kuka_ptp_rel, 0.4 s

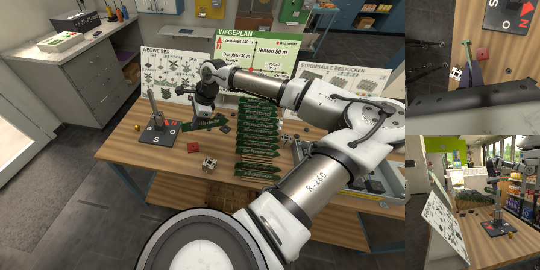R joints 63 106 -90 113 -61 73 -53, 678 24 1014, -5 29 -95, 99 16 -1, 3. Torso joints 675. Base. Camera 247 -1 1463, 65 -1 -76, -2 -100 0

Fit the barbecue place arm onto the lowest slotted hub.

PTP_REL {A1 -14.87, A2 -0.34, A3 -5.35, A4 -13.38, A5 -3.05, A6 -5.75, A7 15.31}
GRIP(0.2)
